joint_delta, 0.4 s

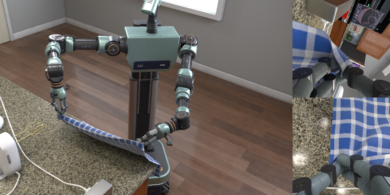R joints 2 95 99 94 -85 -43, 446 -544 1094, 12 -1 -99, 61 79 7, 0, tips 0 -4 145, 12 3 147, -12 8 147. L joints 63 -18 30 67 -56 123, 743 -166 1121, 34 -92 -18, 40 -3 92, 0, tips 0 6 146, 12 -5 149, -12 2 146. Torso joints 739. Camera 1742 -362 2061, -81 17 -56, 17 98 6

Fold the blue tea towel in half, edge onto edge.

R501506474538504485501t500506498i500495498m500493497 L506500500501499509501t500487494i500515494m500507496
